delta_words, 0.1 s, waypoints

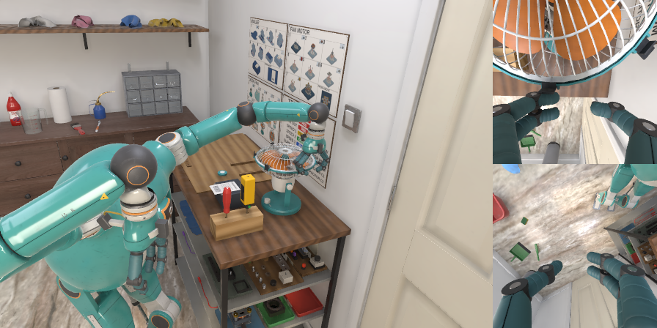R -170 490 494, 1 100 -1, 14 0 99, 36, tips 0 -27 145, 12 26 147, -12 26 146. L 262 595 1141, 1 100 1, 93 -1 37, 40, tips 0 29 129, 12 -28 131, -12 -28 130. Base. Camera 821, 1 44 90, 100 -3 0

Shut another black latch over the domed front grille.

R right 0 tipright 1t500500500i500500499m500500500 L right 28 up 5 away 18 tipnear 1 ccw 16 tipright 3 open 1t500500501i500500500m500500500 B500500500
